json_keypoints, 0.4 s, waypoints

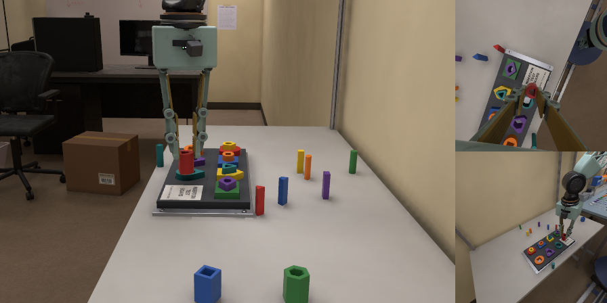R 655 226 113, -1 -1 -100, -94 34 0, 29. Base. Camera 246 -591 378, 51 81 -29, 85 -53 1
{"arm": {"points": [655.4, 228.1, 233.5, 677.9, 218.1, 113.5, 631.2, 234.7, 113.5]}, "base": [0.0, 0.0, 0.000]}

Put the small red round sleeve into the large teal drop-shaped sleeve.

{"arm": {"points": [680.5, 269.8, 230.3, 697.4, 259.2, 110.4, 663.9, 280.6, 110.3]}}
